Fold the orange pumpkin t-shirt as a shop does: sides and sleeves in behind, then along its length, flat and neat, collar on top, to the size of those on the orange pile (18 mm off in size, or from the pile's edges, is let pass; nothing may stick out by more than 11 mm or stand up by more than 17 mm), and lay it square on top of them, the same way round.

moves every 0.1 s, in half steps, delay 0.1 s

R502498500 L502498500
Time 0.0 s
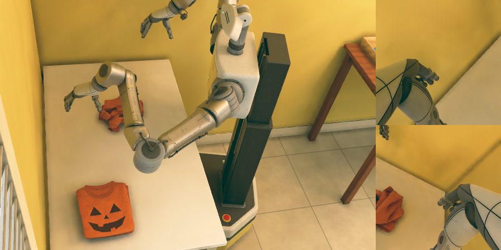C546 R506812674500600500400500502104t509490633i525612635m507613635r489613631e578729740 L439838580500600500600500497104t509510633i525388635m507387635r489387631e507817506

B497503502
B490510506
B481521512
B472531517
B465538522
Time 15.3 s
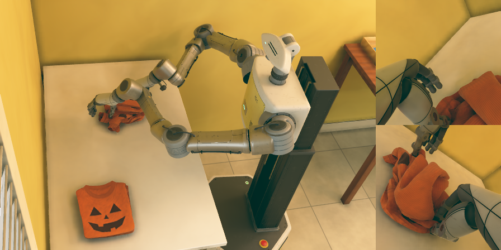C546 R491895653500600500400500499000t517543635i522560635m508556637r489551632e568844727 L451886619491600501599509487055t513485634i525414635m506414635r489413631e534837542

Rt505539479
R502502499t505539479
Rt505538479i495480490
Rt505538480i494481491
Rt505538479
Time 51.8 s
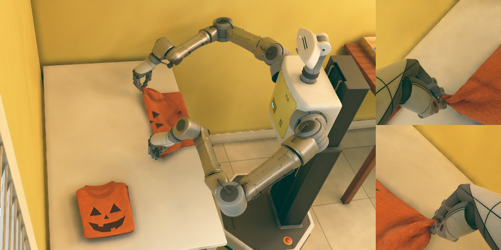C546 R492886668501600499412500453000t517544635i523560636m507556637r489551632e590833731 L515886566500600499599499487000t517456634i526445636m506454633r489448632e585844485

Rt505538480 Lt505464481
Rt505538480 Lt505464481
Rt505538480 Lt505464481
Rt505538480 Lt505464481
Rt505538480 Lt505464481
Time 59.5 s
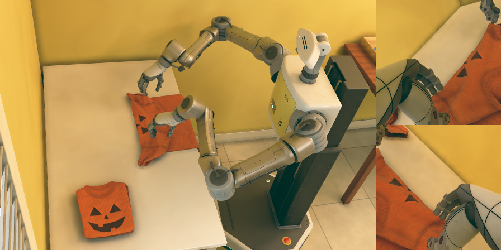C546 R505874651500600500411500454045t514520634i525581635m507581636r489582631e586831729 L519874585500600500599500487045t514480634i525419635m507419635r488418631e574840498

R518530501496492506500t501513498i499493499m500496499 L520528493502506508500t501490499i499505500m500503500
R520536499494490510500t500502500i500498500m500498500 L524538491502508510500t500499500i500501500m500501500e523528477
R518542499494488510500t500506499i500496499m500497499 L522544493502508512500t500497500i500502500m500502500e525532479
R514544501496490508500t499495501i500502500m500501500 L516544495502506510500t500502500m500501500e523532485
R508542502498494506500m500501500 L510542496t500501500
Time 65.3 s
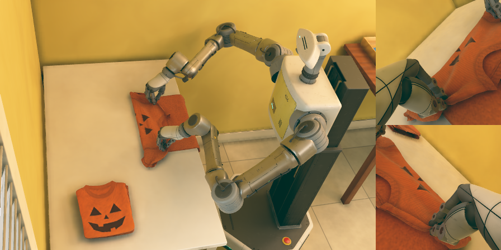C546 R508891652492600495417491446000t517540634i526552635m508553636r489552632e595842732 L524891584491600502598509482000t517458635i526446636m504449635r489449632e583852493

R488450496502506496500t505538481 L488452496500492498500t505460479
R484452497502506496500t505538481 L486454495500492496500t505460479
R480454497502506498500t505538481 L482456493498492496500t505460479e478464509
R476456495504506498500t505538481 L478456493498494496500t505460479
R474458493504508496500t505538481 L472458493500494496500t505460479
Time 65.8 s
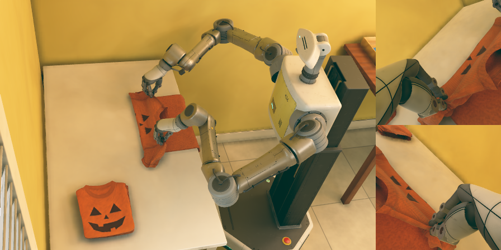C546 R503879651495600497414494450000t517541634i526552635m508553636r489552632e590836730 L520879582494600501599506489000t517458635i526446636m504449635r489449632e578845495

R470458491502508496500t505538481 L468460491500492496500t505460479
R466462489502506496500t505538481 L466462491500492496500t505460479
R464464491504506496500t505538481 L464464489500492496500t505460479
R464470491504506496500t505538481 L462470489500492496500t505460479
R464474489502506498500t505538481 L462474489500492496500t505460479
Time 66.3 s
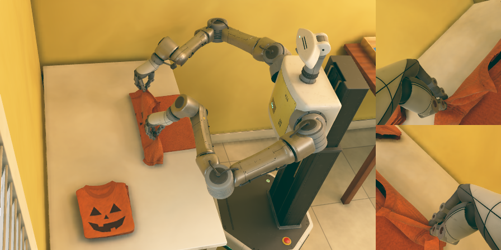C546 R494869650499600499410499456000t517541634i526552635m508553636r489552632e580831725 L510870580499600500600501496000t517458635i526446636m504449635r489449632e573837498

R462476489t505538481 L462476489500494498500t505460479
R462478489500504500500t505538481 L462478489500494500500t505460479
R460480490500504502500t505538481 L460482490500496502500t505460479
R460484490500504502500t505538481 L457484488500496502500t505460479e488478512
R460486492500504500500t505538481 L457486488500494502500t505460479
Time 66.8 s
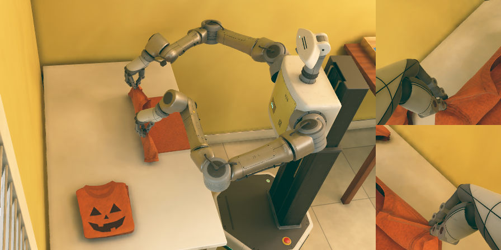C546 R483865647500600500409500459000t517541634i526552635m508553636r489552632e572830717 L499865578501600500600499501000t517458635i526446636m504449635r489449632e570832502

R464488491500504500500t505538481 L464488489t505460479
R474492491t505538481 L472494491500496502500t505460479
R484496493502502502500t505538481 L482494493t505460479
R492496496t505538481 L492496496t505460479
Rt505538481 Lt505460479
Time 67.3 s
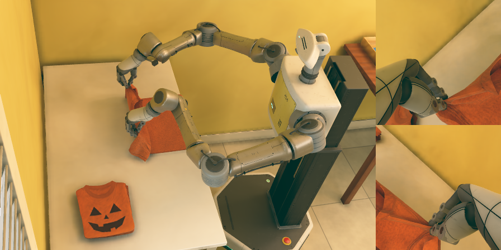C546 R475863646501600500408501461000t517541634i526552635m508553636r489552632e567829711 L491863576500600500600500504000t517458635i526446636m504449635r489449632e568829505

Rt505538481 Lt505460479
Rt505538481 Lt505460479
Rt505538481 Lt505460479
Rt505538481 Lt505460479
Rt505538481 Lt505460479
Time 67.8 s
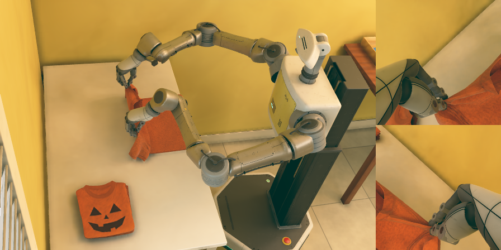C546 R475863646500600500408500461000t517541634i526552635m508553636r489552632e566829711 L491863576500600500600500504000t517458635i526446636m504449635r489449632e568829505

Rt505538481 Lt505460479
Rt505538481 Lt505460479
Rt505538481 Lt505460479
Rt505538481 Lt505460479
Rt505538481 Lt505460479
Rt505538481 Lt505460479
Rt505538481 Lt505460479
Rt505538481 Lt505460479
Rt505538481 Lt505460479
Rt505538481 Lt505460479
Rt505538480 Lt505460479
Rt505538480 Lt505460479
Rt505538480 Lt505460479
Rt505538481 Lt505460479
Rt505538481 Lt505460479
Rt505538480 Lt505460479
Rt505538480 Lt505460479
Rt505538480 Lt505460479
Rt505538480 Lt505460479
Rt505538480 Lt505460479
Rt505538480 Lt505460479
Rt505538480 Lt505460479
Rt505538480 Lt505460479
Rt505538480 Lt505460479
Rt505538480 Lt505460479
Rt505538480 Lt505460479
R496496496t505538480 L496498496t505460479
R488498494498502502500t505538480 L488500494t505460479
R476500493t505538481 L476502491500500502500t505460479
R466504493498502504500t505538481 L466504489t505460479
R462504489t505538481 L461506487500500504500t505460479
R462506489500502504500t505538481 L463508487t505460479
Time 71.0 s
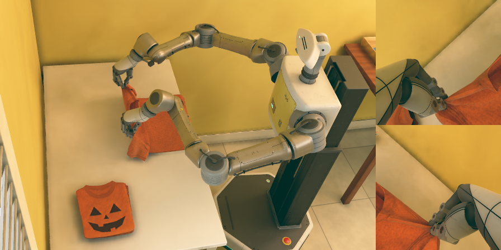C546 R470864645499600499407499462000t517541634i526552635m507553636r489552632e564830707 L485864575499600500600501504000t517458635i526446636m504449635r489449632e567829507

R464508489500504504500t505538481 L466508489500500504500t505460479
R466510489498504506500t505538481 L466510491500500506500t505460479
R468510491t505538480 L468512491t505460479
R468512493500502504500t505538480 L468512489500500506500t505460479
R470514491498502506500t505538480 L470514491500500506500t505460479
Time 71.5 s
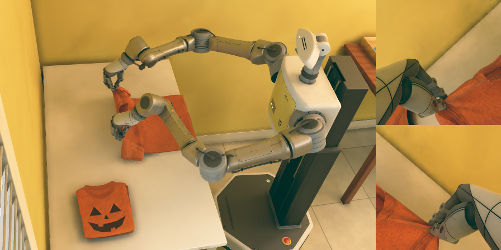C546 R460867642496600498407496465000t517542634i526552635m507553636r489552632e559831699 L475867572496600500600504504000t517458635i526446636m504449635r489449632e566829511

R472518491498502506500t505538480 L472518491500500506500t505460479
R472520491498502506500t505538480 L472520491500500506500t505460479
R474522493498504506500t505538480 L474522491500498506500t505460479e497506520
R476526493498504508500t505537480 L476526493500498508500t505460479
R476530493t505537480 L476528493500500508500t505460479
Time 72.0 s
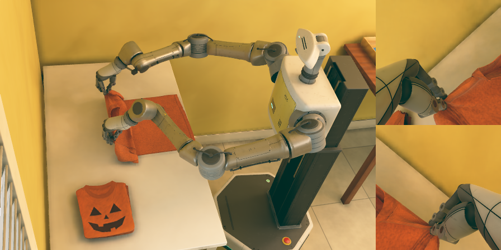C546 R451872640492600497406492467000t517542634i526552635m507553636r489552632e557834692 L466873571492600500600508504000t517458635i526446636m504449635r489449632e565831515

R478530493498502506500t505537481 L478530493500500506500t505460479
R480528493498502506500t505537481 L482530493500500506500t505460479
R486524495t505537481 L488524494t505460479
R492516496500502504500t505537480 L492518494500500504500t505460479
R498506496t505537480 L496508496t505460479
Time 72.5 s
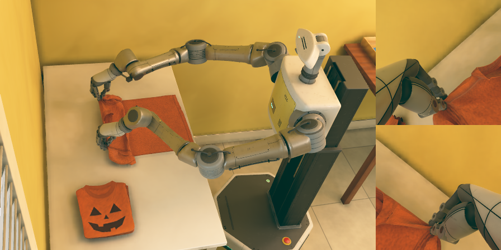C546 R444880639488599495406487468000t517542634i526552635m507552636r489552632e555838686 L460880569488599500599512505000t517458635i526446636m504449635r489449632e566835519

R502502500t505537480 Lt505460479
R502498500500500502500t505537481 Lt505460479
Rt505537481 Lt505460479
Rt505537481 Lt505460479
Rt505537481 Lt505460479
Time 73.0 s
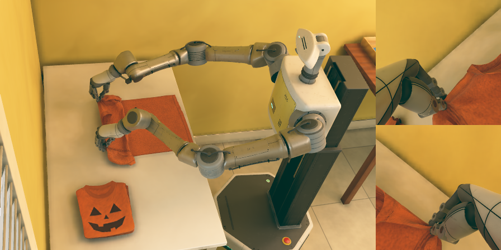C546 R443882639486599495406486469000t517542634i526552635m507552635r489552632e555839685 L459882569486599500599514505000t517458635i526446636m504449635r489449632e566835519

Rt505537480 Lt505460479
Rt505537481 Lt505460479
Rt505537481 Lt505460479
Rt505537481 Lt505460479
Rt505537481 Lt505460479
Rt505537481 Lt505460479
Rt505537481 Lt505460479
Rt505537481 Lt505460479
Rt505537481 Lt505460479
Rt505537481 Lt505460479
Rt505537481 Lt505460479
Rt505537481 Lt505460479
Rt505537481 Lt505460479
Rt505537481 Lt505460479
Rt505537481 Lt505460479
Rt505537481 Lt505460479
Rt505537481 Lt505460479
Rt505537481 Lt505460479
Rt505537481 Lt505460479
Rt505537481 Lt505460479
Rt505537481 Lt505460479
Rt505537481 Lt505460479
Rt505537481 Lt505460479
Rt505537481 Lt505460479
Rt505537481 Lt505460479
Rt505537481 Lt505460479
Rt505537481 Lt505460479
Rt505537481 Lt505460479
Rt505537481 Lt505460479
Rt505537481 Lt505460479
Rt505537481 Lt505460479
Rt505537481 Lt505460479
Rt505537481 Lt505460479
Rt505537481 Lt505460479
Rt505537481 Lt505460479
Rt505537481m498489494 Lt505460479
Rt505537481 Lt505460479
Rt505537481 Lt505460479
Rt505537481 Lt505460479
Rt505537481 Lt505460479
R504494498t505537481 L504496498t505460479
R510480500500498500500t505537481e496486504 L510480500500502500500t505460479
R518460501t505537481 L516460501t505460479
R528436505500496500500t505537481 L526436505500504500500t505460479
R534420507500496500500t505537481 L534422507498504500500t505460479e499466474
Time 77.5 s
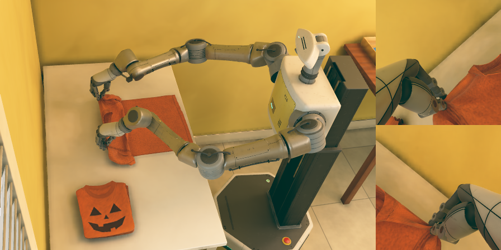C546 R445878639486599495406486468000t517542634i526553635m508551635r489552632e556837688 L460878569486599500599514504000t517458635i526446636m504449635r489449632e566834517

R538414507500494500500t505537481 L540416506498506500500t505460479e497460472
R540414506500494498500t505537481 L540414506500506500500t505460479e499460472
R542414506500494498500t505537481 L540414506t505460479
R542414506500494500500t505537481 L542416506500506498500t505460479
R542414506500494500500t505537481 L544416508500508500500t505460479
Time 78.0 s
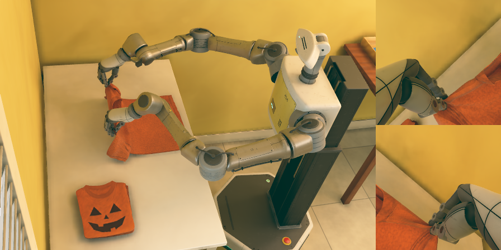C546 R454857641487599495408486464000t517542634i526553635m508551635r489552632e558828699 L470857571485599500599515500000t517458635i526446636m504449635r489449632e566825509

R544416508500492500500t505537481 L546418508500508500500t505460479
R548416508500492500500t505537481 L546418508500508500500t505460479e501456482
R548416508500492500500t505537481 L546418508500510500500t505460479
R548416508498490500500t505537481 L550418508500510500500t505460479
R550418510498490500500t505537481e515454527 L552420508500510500500t505460479
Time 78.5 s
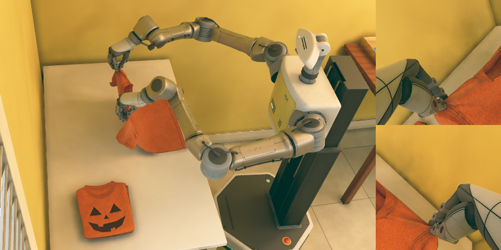C546 R466836644486599494411485458000t517542634i526552635m508551635r489552632e562819708 L481836574485599501598515492000t517458635i526446636m504449635r489449632e567814502

R552420510500490500500t505537481e517458525 L552422508500510500500t505460479
R554420510500492500500t505537481e515460521 L552422510500510500500t505460479
R554420510498492500500t505537481 L554422510500508502500t505460479
R556422510498490500500t505537481 L556424510500508502500t505460479
R556422510498490500500t505537481 L556424510502510500500t505460479
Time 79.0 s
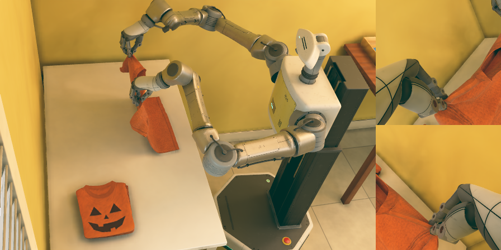C546 R479816647485599492414483451000t517542634i526552635m508551635r489552632e568808716 L494816577483599502597517484000t517458635i526446636m504449635r489449632e568804499

R559424512500492500500t505537481 L556426510502510500500t505460479
R559426512500492500500t505537481 L558428510500508500500t505460479
R560426512500494500500t505537481 L560430512500508500500t505460479
R562430512500494500500t505537481 L562430512500508498500t505460479e506452502
R564430512500494500500t505537481 L562432510500508498500t505460479
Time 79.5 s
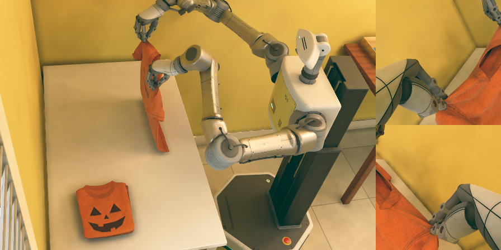C546 R493797650485598491418482446000t517542634i526552635m508551635r489552632e574799722 L509797580482598504595518476000t517458635i526446636m504449635r489449632e569794497

R564432511500494498500t505537481 L564432510500508500500t505460479
R565434513500494498500t505537481 L566436511500508500500t505460479
R563438514500494498500t505537481 L562442510500506498500t505460479
R557446512500494500500t505537481 L556448510500506498500t505460479
R544458508t505537481 L544458508500506500500t505460479
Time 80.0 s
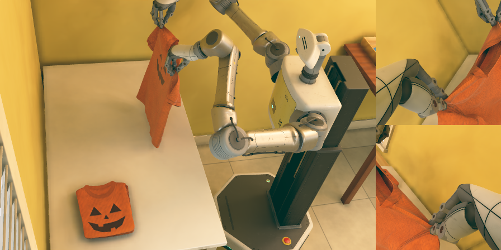C546 R510780654486598490421482442000t517542634i526552635m508552635r489552632e581790727 L525780583483598505594518470000t517458635i526446636m504449635r489449632e571782498

R532470505500498498500t505537481 L532470505t505460479
R518482499500498498500t505537481 L518484499t505460479
R508492498t505537481 L508494498t505461479
Rt505537481 Lt505461479
Rt505537481 Lt505460479
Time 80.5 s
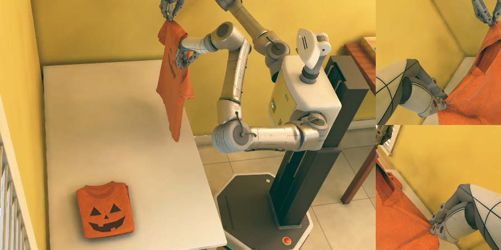C546 R517774655486598489422483440000t517542634i526552635m508552635r489552632e584787728 L532774585483598506593518467000t517458635i526446636m504449635r489449632e572777499

Rt505537481 Lt505461479
Rt505537481 Lt505461479
Rt505537481 Lt505461479
Rt505537481 Lt505461479
Rt505537481 Lt505461479
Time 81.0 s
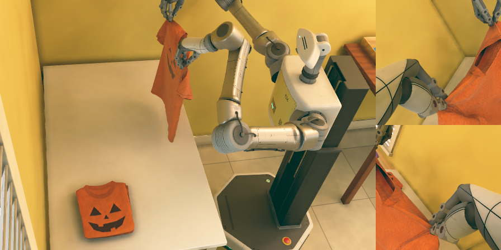C546 R517774655486598489422483440000t517542634i526552635m508552635r489552632e584787728 L532774585483598505593518467000t517458635i526446636m504449635r489449632e572777499

Rt505537481 Lt505461479
Rt505537481 Lt505461479
Rt505537481 Lt505461479
Rt505537481 Lt505461479
Rt505537481 Lt505461479
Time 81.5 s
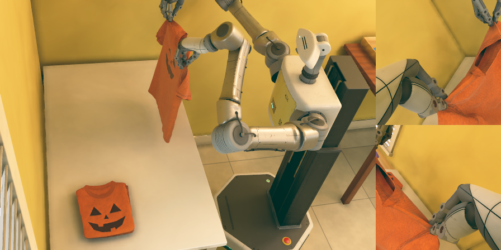C546 R517774655486598489422483440000t517542634i526552635m508552635r489552632e584787728 L532774585483598505593518467000t517458635i526446636m504449635r489449632e572777499

Rt505537481 Lt505461479
Rt505537481 Lt505461479
Rt505537481 Lt505461479
Rt505537481 Lt505461479
Rt505537481 Lt505461479
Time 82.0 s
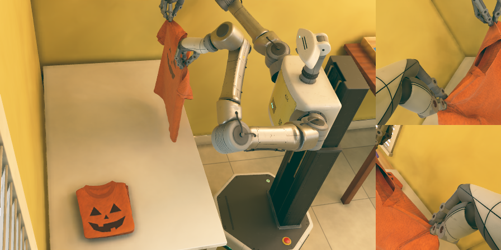C546 R517774655486598489422483440000t517542634i526552635m508552635r489552632e584787728 L532774585483598505593518467000t517458635i526446636m504449635r489449632e572777499

Rt505537481 Lt505461479
Rt505537481 Lt505461479
Rt505537481 Lt505461479
Rt505537481 Lt505461479
Rt505537481 Lt505461479
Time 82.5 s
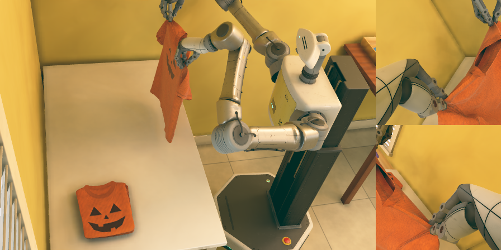C546 R517774655486598489422483440000t517542634i526552635m508552635r489552632e584787728 L532774585483598505593518467000t517458635i526446636m504449635r489449632e572777499

Rt505537481 Lt505461479
Rt505537481 Lt505461479
Rt505537481 Lt505461479
Rt505537481 Lt505461479
Rt505537481 Lt505461479
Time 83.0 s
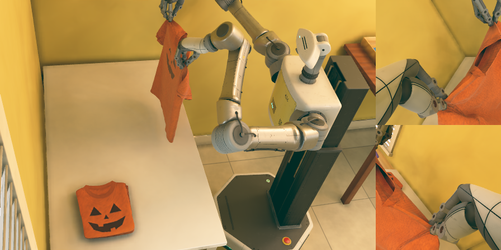C546 R517774655486598489422483440000t517542634i526552635m508552635r489552632e584787728 L532774585483598505593518467000t517458635i526446636m504449635r489449632e572777499

Rt505537481 Lt505461479
Rt505537481 Lt505461479
Rt505537481 Lt505461479
Rt505537481 Lt505461479
Rt505537481 Lt505461479
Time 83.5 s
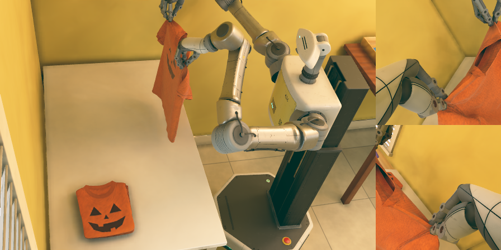C546 R517774655486598489422483440000t517542634i526552635m508552635r489552632e584787728 L532774585483598505593518467000t517458635i526446636m504449635r489449632e572777499

R506498498t505537481 L506498498t505461479
R520498501502498500500t505537481 L520498501500504498500t505461479
R538498505502498498500t505537481 L538498507498506496500t505461479e512480490
R560498512504496496500t505537481 L560500512498508494500t505461479e519466485
R577500515506494494500t505537481 L577500515498512492500t505461479e516470491
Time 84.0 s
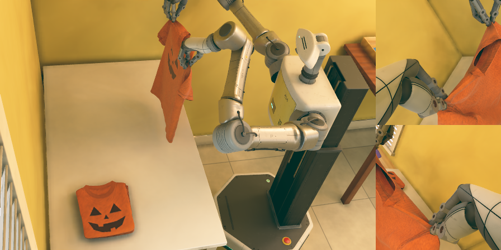C546 R521774656487599490422484439000t517542634i526552635m508552635r489552632e587786730 L537774586485599505592516465000t517458635i526446636m504449635r489449632e573775498

R579504515506494492500t505537481 L579504515496514492500t505461479
R573508513506492492500t505537481 L573508513496514490500t505461479
R562512512506492492500t505537481 L562512512496512490500t505461479
R554514508506494492500t505537481 L554514510498512490500t505461479
R548520506506496492500t505537481 L548522510498512492500t505461479
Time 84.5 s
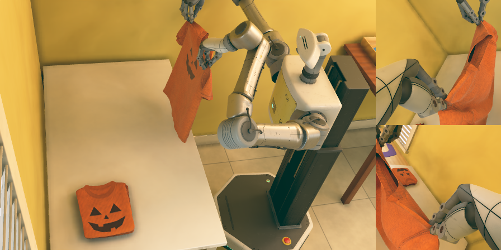C546 R540777661494600495425492434000t517542634i526552635m508552635r489552632e600783736 L556777590493600503588508454000t517458635i526446636m504449635r489449632e576770498

R544532506504496494500t505537481 L544534508498508492500t505461479
R540550506504498496500t505537481 L540550506498506494500t505461479
R538566507504500496500t505537481 L536564507498506494500t505461479
R530572505504500496500t505537481 L528572503498506494500t505461479
R520572501502500496500t505537481 L518574501498504494500t505461479
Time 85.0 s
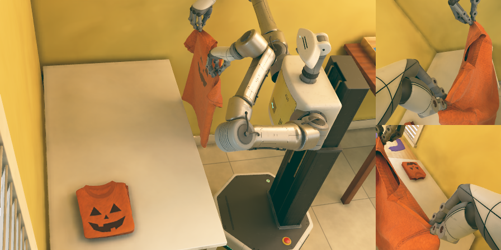C546 R550790663498600499426498433000t517543634i526553635m508552635r489552632e617779741 L566790593498600501585502448000t517458635i526446636m504449635r489449632e574774498

R506568498t505537481 L506570498498498496500t505461479
R494562496500504500500t505537481 L496564496498494498500t505461479
R484560497500506500500t505537481 L484560495500490500500t505461479
R476558495500506500500t505537481 L476558493500488500500t505461479
R468558491500506500500t505537481 L470558491500488502500t505461479
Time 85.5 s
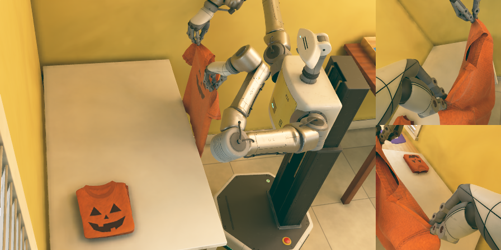C546 R549808663500600500424500435000t517543634i526553635m508552635r489552632e630771741 L565808592501600500587499451000t517458635i526446636m504449635r489449632e572784496

R463556487t505537481 L462556489500490502500t505461479
R457556488500504502500t505537481e434564507 L455556488500490500500t505461479
R451554488500506502500t505537481e432568503 L451556486500488500500t505461479
R449552486500506502500t505537481e430570497 L449554484500488502500t505461479
R447554486500506502500t505537481e432572493 L447554484500488502500t505461479
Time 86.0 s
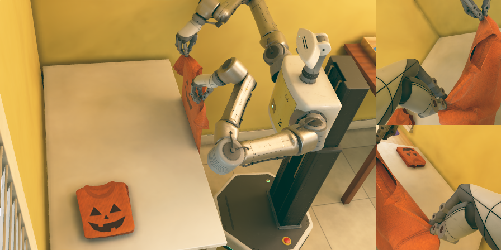C546 R537823660500600499421500438000t517543634i526553635m508552635r489552632e615785743 L553823590501600500592499461000t517458635i526446636m504449635r489449632e571796494

R447554486502506502500t505537481e436566489 L447554484500488500500t505461479
R449550486t505537481e439564484 L449550486500490500500t505461479
R468532489500502502500t505537481e459540486 L468532491500494502500t505461479
R488512494500502502500t505537481e484518495 L490512494t505461479
Rt505537481e494508498 Lt505461479
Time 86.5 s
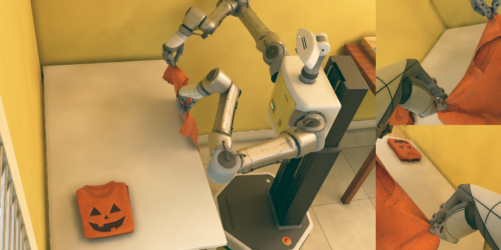C546 R525835657500600500419500441000t517543634i526553635m508552635r489552632e601801740 L541835587501600499595499468000t517458635i526446636m504449635r489449632e571807492

Rt505537481 Lt505461479
Rt505537481 Lt505461479
Rt505537481 Lt505461479
Rt505537481 Lt505461479
R496504498t505537481 L496504498500498500500t505461479
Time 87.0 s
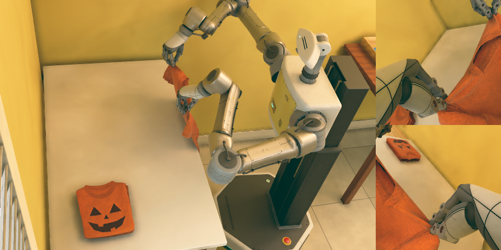C546 R525835657500600500419500441000t517543634i526553635m508552635r489552632e601801740 L541835587500600500595499468000t517458635i526446636m504449635r489449632e571807492

R478522493500502500500t505537481 L478524493500494500500t505461479
R460544490500506500500t505537481 L460544490500490500500t505461479
R451554488500508500500t505537481 L451556488502488502500t505461479
R455556488500508502500t505537481 L453556488502488504500t505461479
R459554488500508504500t505537481 L459554488500488504500t505461479
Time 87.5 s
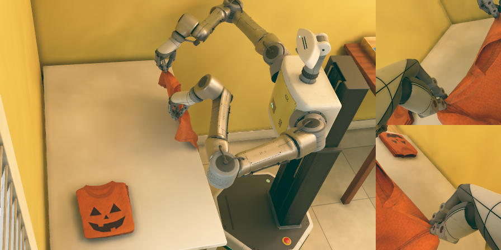C546 R516844655500600500417500445000t517543634i526553635m508552635r489552632e594809737 L532844585500600500597500475000t517458635i526446636m504450635r489449632e571813492

R460552490498510504500t505537481 L461554487500488504500t505461479
R458554490498510504500t505537481 L457554488500486504500t505461479
R455554488500510504500t505537481 L455556488500486504500t505461479
R453552488500510504500t505537481 L453552488500488504500t505461479
R453550488498510504500t505537481 L453550486502488504500t505461479
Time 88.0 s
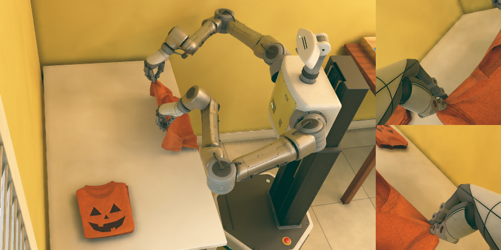C546 R504859653498600499412498452000t517543634i526553635m508552635r489552632e587822732 L520859582498600500599502487000t517458635i526446636m504450635r489449632e572823494

R453546488498508504500t505537481 L453546486502488504500t505461479
R451544486500508504500t505536481 L453544486500488504500t505461479
R449540486500508504500t505536481 L449540486500490504500t505461480
R447536486498508504500t505536481 L447538486500492504500t505461480e498516512
R443532486498508506500t505536481 L445534486500494506500t505461479e497512514
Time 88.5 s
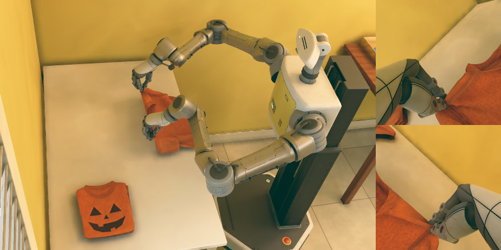C546 R491872649496600498409495459000t517543634i526553635m508552635r489552632e580833724 L506872579496600500600504497000t517458635i526446636m504450635r489449632e572831496

R443530486500506506500t505536481 L441530486500494506500t505461479
R441530484500506504500t505536481 L441530484500496504500t505461479
R439528484498506504500t505536481 L439528484500496504500t505461479
R437526484498506506500t505536481 L437526482500496506500t505461479
R437522484500506506500t505536481 L437522484502496506500t505461479
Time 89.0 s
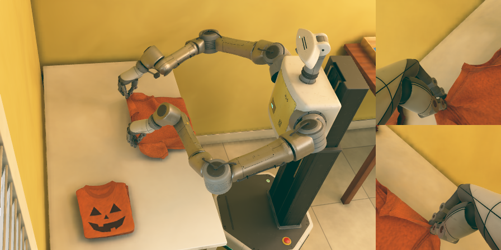C546 R474880646493600497407492464000t517543634i526553635m508551635r489552632e572840713 L490880576493600499600507501000t517458635i526446636m504450635r489449632e571834501

R441518484500506504500t505536481 L441518484t505461479e489502528
R449514486500506504500t505536481 L449514488500496504500t505461479
R462510489500504504500t505536481 L460508490t505461480
R474504493498504504500t505536481 L474504493t505461480
R488498496t505536481 L488500494t505461479
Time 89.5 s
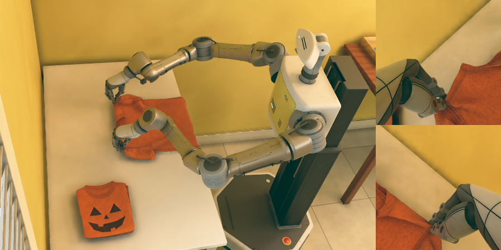C546 R461885643491600497406490468000t517543634i526553635m508551635r489552632e565843701 L476885572491600499600509504000t517458635i526446636m504450635r489449632e568835508

Rt505536481 Lt505461479
Rt505536481 Lt505461479
Rt505536481 L504498500500500502500t505461480
Rt505536481 Lt505461480
Rt505536481 L502498498t505461479
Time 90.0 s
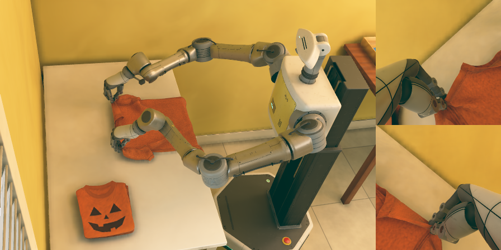C546 R459885642490599496406489469000t517543634i526553635m508551635r489552632e564844699 L475886572490599499599510504000t517458635i526446636m504450635r489449632e568835509

Rt505536481 L502496498t505461479
Rt505536481 Lt505461479 B504500500
Rt505536481 Lt505461480 B513501500
Rt505536481 Lt505461480 B524502500
Rt505536481 Lt505461479 B529503500
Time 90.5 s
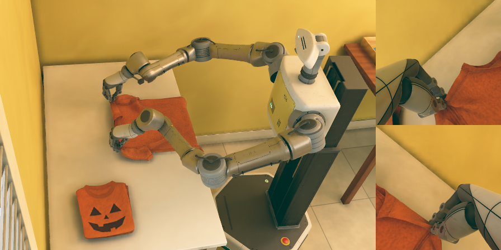C546 R457885642489599496406489469000t517543634i526553635m508551635r489552632e562844699 L472885572489599499599511504000t517458635i526446636m504450635r489449632e566835508

Rt505536481 Lt505461479 B525502500
Rt505536481 Lt505461479 B513501500
Rt505536481 Lt505461480
Rt505536481 Lt505461480
Rt505536481 Lt505461479
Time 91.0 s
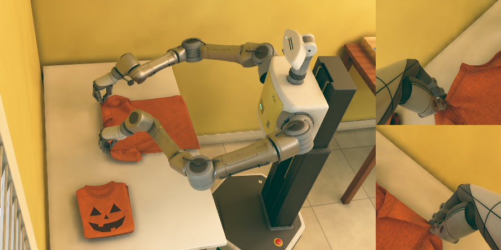C546 R448885640490599496406489469000t517543634i526553635m508551635r489552632e553844697 L464885570490599499599510504000t517458635i526446636m504450635r489449632e557835506

Rt505536481 Lt505461479
Rt505536481 Lt505461479
Rt505536481 Lt505461480
Rt505536481 Lt505461480
Rt505536481 Lt505461479
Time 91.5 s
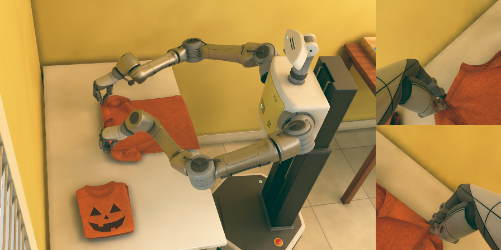C546 R448886640490599496406489469000t517543634i526553635m508551635r489552632e553844697 L464886570490599499599510504000t517458635i526446636m504450635r489449632e557835506

Rt505536481 Lt505461479
Rt505536481 Lt505461479
Rt505536481 Lt505461480
R502500498502500496500t505536481 L502500498500500496500t505461480
R500504498504500490500t505536481 L500504498502500490500t505461479
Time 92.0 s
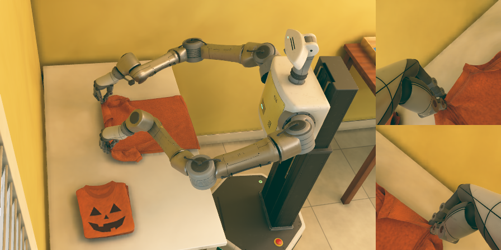C546 R448886640490599496406490469000t517543634i526553635m508551635r489552632e553844697 L464886570490600499599510504000t517458635i526446636m504450635r489449632e557835506

R496510498507498484500t505536481 L496512498501500482500t505461479
R494516496509498478500t505536481 L494518498501500476500t505461479
R494518496509498474500t505536481 L494518498501500474500t505461480
R494518496511498474500t505536481 L494516498501498472500t505461480
R496516496511496476500t505536481 L496516496501498474500t505461480
